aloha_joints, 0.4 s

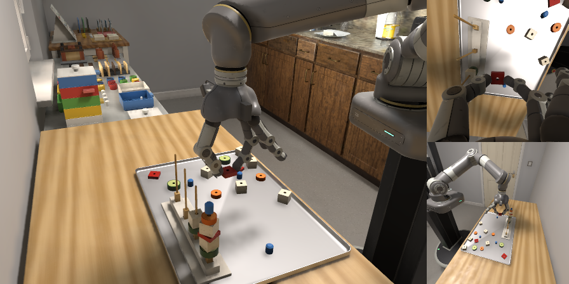R joints -66 58 -81 105 35 88 107, 572 113 167, 0 0 -100, -97 -26 0, 25, tips 0 -25 176, 30 118 162, 0 23 178, -30 117 164. Torso joints 746. Base. Camera 754 710 519, -22 -87 -44, -97 24 1
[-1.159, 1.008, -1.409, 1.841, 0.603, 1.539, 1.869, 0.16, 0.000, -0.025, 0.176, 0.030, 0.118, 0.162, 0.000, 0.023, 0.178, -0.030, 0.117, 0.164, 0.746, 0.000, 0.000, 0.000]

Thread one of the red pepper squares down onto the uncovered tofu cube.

[-1.076, 1.052, -1.402, 1.548, 0.521, 1.714, 2.061, 0.07, 0.000, -0.023, 0.175, 0.030, 0.117, 0.162, 0.000, 0.020, 0.177, -0.030, 0.122, 0.160, 0.746, 0.000, 0.000, 0.000]
